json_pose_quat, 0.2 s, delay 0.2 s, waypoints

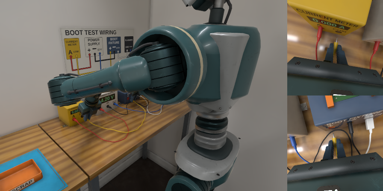R 590 -238 867, 41 -2 -91, -1 -100 2, 11. L 593 121 867, 43 1 -90, 1 -100 -1, 11. Base. Camera -171 549 1359, 59 -71 -39, -75 -66 4
{"right": {"position": [0.590, -0.238, 0.867], "rotation": [0.011, 0.978, -0.004, 0.210], "gripper": 0.011}, "left": {"position": [0.593, 0.121, 0.867], "rotation": [0.004, -0.976, -0.002, -0.219], "gripper": 0.011}, "base": [0.000, 0.000, 0.000]}

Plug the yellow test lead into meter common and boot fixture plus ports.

{"right": {"position": [0.614, -0.239, 0.871], "rotation": [0.012, 0.982, -0.008, 0.188], "gripper": 0.000}, "left": {"position": [0.616, 0.121, 0.869], "rotation": [0.003, -0.980, 0.003, -0.198], "gripper": 0.000}}
